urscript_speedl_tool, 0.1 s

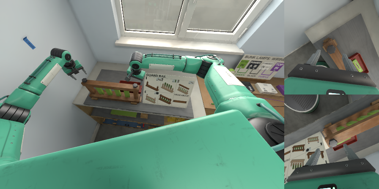R -46 538 466, -8 99 14, -93 -12 36, 80. L -485 544 533, -7 98 19, 76 -7 65, 75. Base. Camera 1625, 0 84 55, 100 0 0

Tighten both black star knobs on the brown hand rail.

speedl(in_tool([0.109, -0.096, -0.130, -0.43, -0.64, -1.72]), a=5) # right
rq_move(61) # right
speedl(in_tool([-0.102, -0.053, -0.077, -0.45, 0.66, -1.28]), a=5) # left
rq_move(72) # left
set_base([0.000, 0.000, 0.00])
